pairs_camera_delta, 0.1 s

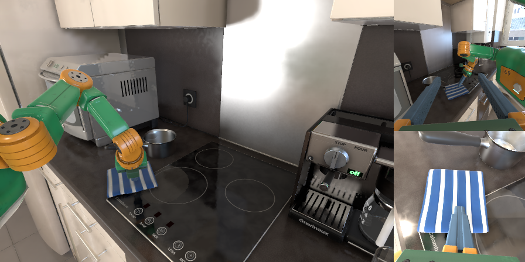R -201 149 702, -17 54 83, 95 -13 28, 0. L -598 -106 599, 100 8 -2, -5 36 -93, 80. Camera 457, 0 -91 -41

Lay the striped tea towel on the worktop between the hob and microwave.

R: position x=-20 y=-3 z=+13 rotation rx=-0.4 ry=-4.7 rz=-1.7 | L: position x=-1 y=+0 z=+2 rotation rx=-0.1 ry=+0.0 rz=+0.0
